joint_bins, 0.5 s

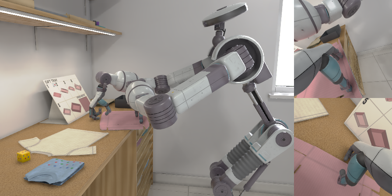R joints 93 19 -58 72 53 -91 27, 845 -43 16, -43 -11 -90, 87 23 -44, 23, tips 24 28 134, 25 89 135, 8 55 93. L joints 88 39 -71 114 76 -56 -6, 604 -49 26, -8 -11 -99, -28 96 -8, 110, tips 21 8 154, 30 -123 155, 6 -123 155. Torso joints 391. Base. Camera 310 1510 428, 16 -97 -17, -99 -16 0

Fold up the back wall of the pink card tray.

128 128 128 128 128 128 128 50 128 128 128 128 128 128 128 128 128 127 128 128 127 127 129 127 235 128 128 128 128 128 128 128 128 128 128 128 128 128
